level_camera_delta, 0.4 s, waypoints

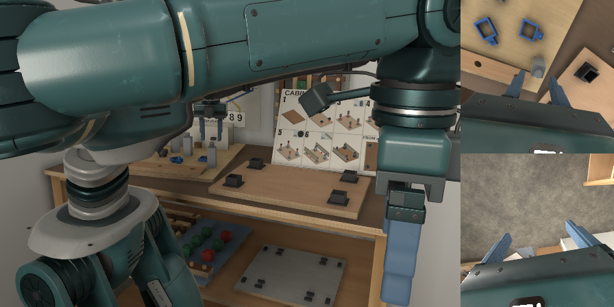R 150 189 322, 0 100 0, 36 0 93, 110. L -68 339 1342, 0 100 0, 99 0 -13, 48. Base. Camera 462, 0 29 96, 100 0 0

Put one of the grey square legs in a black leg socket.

R500500500 L501553502500500500500
